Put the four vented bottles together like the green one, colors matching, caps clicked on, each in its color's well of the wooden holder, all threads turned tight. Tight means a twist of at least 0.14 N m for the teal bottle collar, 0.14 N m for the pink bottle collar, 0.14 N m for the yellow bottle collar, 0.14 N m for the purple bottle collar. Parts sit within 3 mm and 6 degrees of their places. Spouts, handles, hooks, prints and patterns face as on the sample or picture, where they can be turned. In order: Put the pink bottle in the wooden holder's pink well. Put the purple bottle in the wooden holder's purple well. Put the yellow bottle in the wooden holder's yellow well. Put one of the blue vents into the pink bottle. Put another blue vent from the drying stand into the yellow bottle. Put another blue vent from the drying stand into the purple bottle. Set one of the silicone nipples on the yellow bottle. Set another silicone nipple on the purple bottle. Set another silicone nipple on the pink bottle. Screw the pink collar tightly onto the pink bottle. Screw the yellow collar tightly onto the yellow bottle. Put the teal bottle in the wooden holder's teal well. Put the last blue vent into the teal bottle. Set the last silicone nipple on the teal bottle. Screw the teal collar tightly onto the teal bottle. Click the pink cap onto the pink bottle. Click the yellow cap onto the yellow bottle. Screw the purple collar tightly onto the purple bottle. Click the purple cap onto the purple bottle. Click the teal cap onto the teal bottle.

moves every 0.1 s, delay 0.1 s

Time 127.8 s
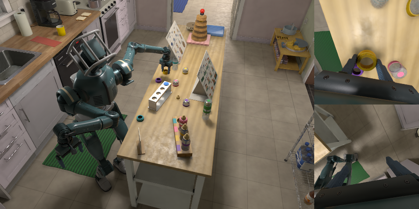C542 R390768440500600500442500418110e436745489 L522809696499600501582501443055e451736680

L509476449
L508477450
L508477449
L508477449e508492498
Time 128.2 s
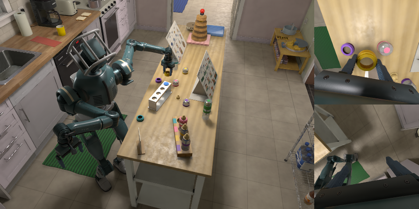C542 R390768440500600500442500418110e436744490 L525799674500600501582501443055e451731680

L508478449e511495498
L508482448e515498498
L509487447e519499498
L509491446e526501496
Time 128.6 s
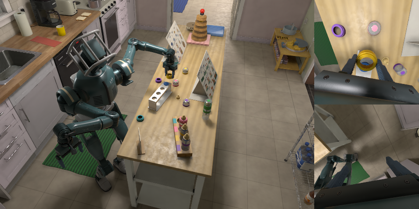C542 R390768440500600500442500418110e436745489 L528792651500600501582501443055e458730679

L509492445e528501495
L509493445e532503493
L509493444e535506491
L509493445e539508487
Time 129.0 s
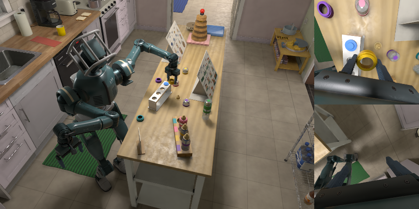C542 R390768440500600500442500418110e436745489 L532789627499600501582501443055e472731675

L509492445
L509492445
L508493445
L509493446
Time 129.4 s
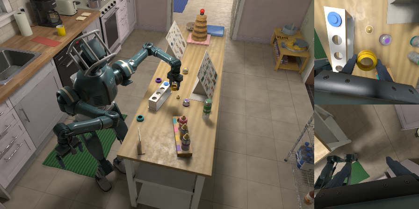C542 R390768440500600500442500418110e436745489 L535786604499600501582501443055e490735666

L509492445
L509492446
L509492446
L508492445
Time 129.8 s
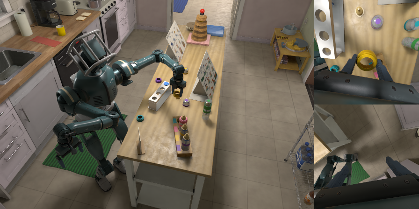C542 R390768440500600500442500418110e436745489 L539782580499600501582501443055e507742649

L509492445e531510451
L509492445e526505451
L509492444
L508494445
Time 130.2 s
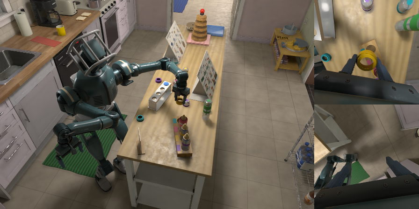C542 R390768440500600500442500418110e436745489 L542779556499600501582501443055e519745627

L508497445e513494450
L509499445e509492449
L509500445e505494448
L508504448
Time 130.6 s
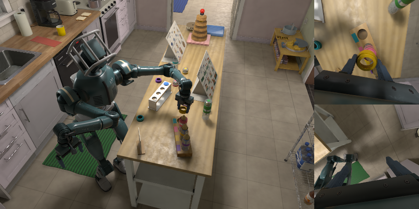C542 R390768440500600500442500418110e436745489 L545779532499600501582501443055e523743604

L508507453
L506507465
L504505477
L502502489
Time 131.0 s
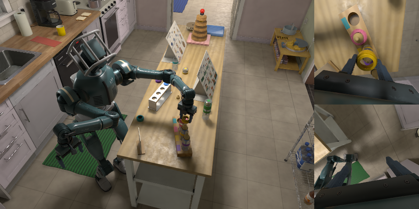C542 R390768440500600500442500418110e436745489 L547781519500600501582501443055e522742588

hold
hold
hold
L498508497
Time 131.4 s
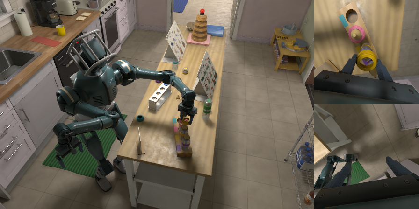C542 R390768440500600500442500418110e436745489 L547781518500600500582500443055e521742587

L496515494
L497520494
L499521497
L500517500
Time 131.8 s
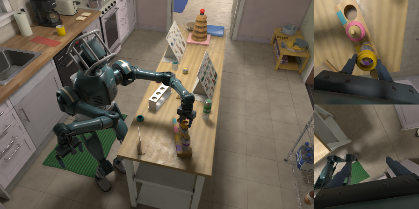C542 R390768440500600500442500418110e436745489 L546789516500600500582500443055e521746586

L500512501500497499500
L500507500500482499500
L500504500500466500500
L500502500500459500500
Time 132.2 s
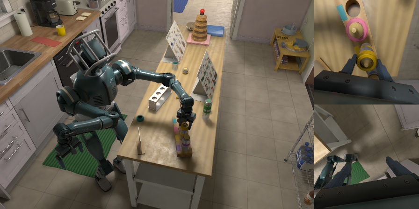C542 R390768440500600500442500418110e436745489 L546792517500600500594500465055e521747587

L500502500500458500500
L499501500500458500500
L500502500500457500500
L500502500500458500500
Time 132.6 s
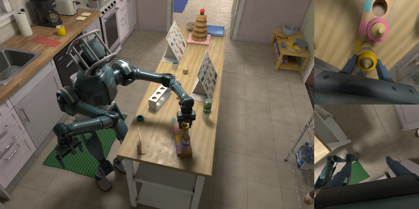C542 R390768440500600500442500418110e436745489 L546793517500600501594500535055e521749586

L500502500500458500500
L500502500500457500500
L500502500500457500500
L500502500500458500500
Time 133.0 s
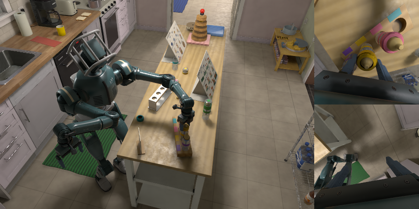C542 R390768440500600500442500418110e436745489 L546794517500600501555500583055e521750586

L500502500500458500500
L500502500500457499500
L500502500500457499500
L500502500500457500500
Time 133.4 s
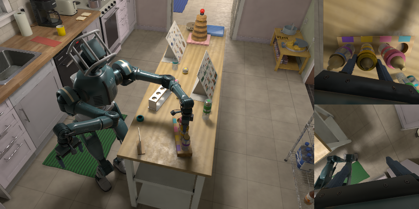C542 R390768440500600500442500418110e436745489 L546795517501600501503499600055e521751586

L500502500500458500500
L500502500500458500500
L500501500500457500500
L500501500500457500500
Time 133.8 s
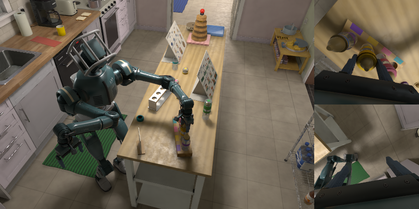C542 R390768440500600500442500418110e436745489 L546796517500600501437500578055e520753586

L500502500500458500500
L500503500500458500500
L500502500500457500500
L500502500500457500500
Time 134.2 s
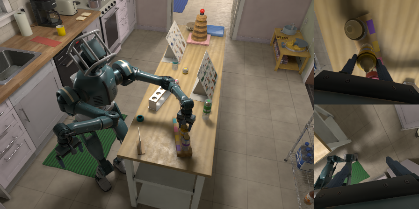C542 R390768440500600500442500418110e436745489 L546797517500600501406500533055e520754586

L500502500500461500500
L500502500500476500500
L500502500500490500500
hold
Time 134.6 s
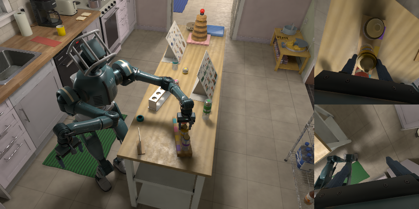C542 R390768440500600500442500418110e436745489 L546797517500600500400500496055e520755585

hold
L501502500500515500500
L501502500500531500500
L500502500500543500500
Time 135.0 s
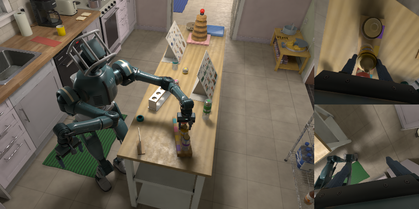C542 R390768440500600500442500418110e436745489 L546797517500600501403500524055e520755585

L500502500500550500500
L500502500500553500500
L500502500500553500500
L500502500500553500500
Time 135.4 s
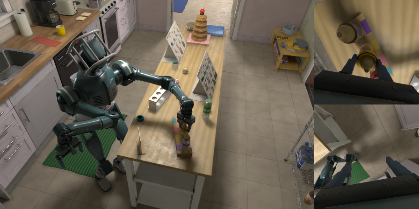C542 R390768440500600500442500418110e436745489 L546797517500600500438500578055e520753586

L500502500500553500500
L500502500500553500500
L500502500500554500500
L500502500500553500500
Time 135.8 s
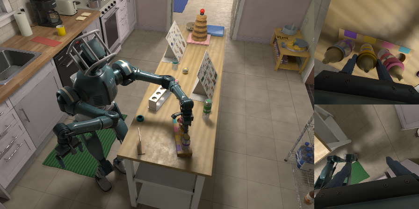C542 R390768440500600500442500418110e436745489 L546797517500600500510500600055e521752586

L500502501500553500500
L500502501500554500500
L500502501501554500500
L501502500501553500500
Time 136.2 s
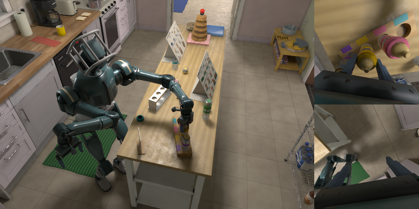C542 R390768440500600500442500418110e436745489 L546797517500600500577500564055e521751587

L501502500501553500500
L500502501500553500500
L500502501500553500500
L501502501500554500500
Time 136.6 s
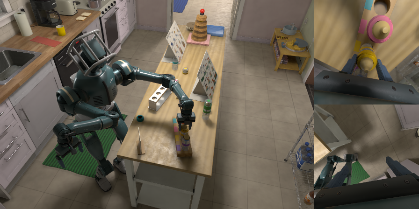C542 R390768440500600500442500418110e436745489 L546797517500600500600500493055e521750587

L501502500501553500500
L501502500501553499500
L501502501500553499500
L500502501500554500500
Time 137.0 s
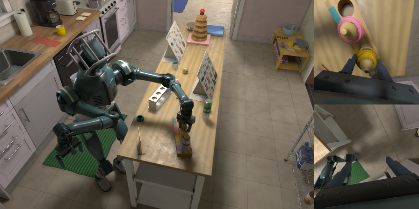C542 R390768440500600500442500418110e436745489 L546797517500600500567500426055e521749587

L500502500500554500500
L500502500500553500500
L500501500500553500500
L500501500500553500500
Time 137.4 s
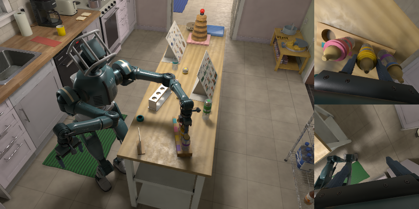C542 R390768440500600500442500418110e436745489 L546797517500600500496500400055e521748587

L500501500500552500500
L500501500500552500500
L500501500500550500500
L500501500500540500500
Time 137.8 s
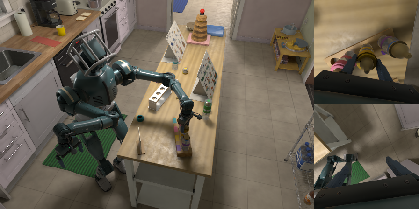C542 R390768440500600500442500418110e436745489 L546797517500600500428500430055e521747587

L500501500500526500500
L500501500500514500500
hold
hold
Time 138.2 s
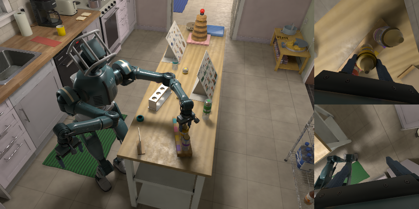C542 R390768440500600500442500418110e436745489 L546797517500600500413501450055e521747587

L500501500500499500510
L500501500500499500509
hold
hold
